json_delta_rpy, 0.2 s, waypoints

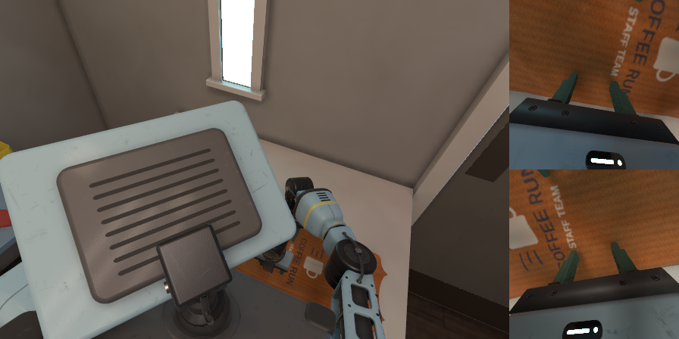R 566 -16 31, -24 2 -97, 1 100 2, 60. L 431 -20 31, 16 -1 -99, -1 -100 1, 60. Base. Camera 4 -95 887, 67 25 -70, 41 -91 5

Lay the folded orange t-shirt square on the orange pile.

{"right": {"position": {"x": -1.4, "y": -0.2, "z": -4.0}}, "left": {"position": {"x": 0.0, "y": 0.0, "z": -3.0}}, "base": {"forward": 0.2, "left": 0.0, "turn_left": 0.0}}
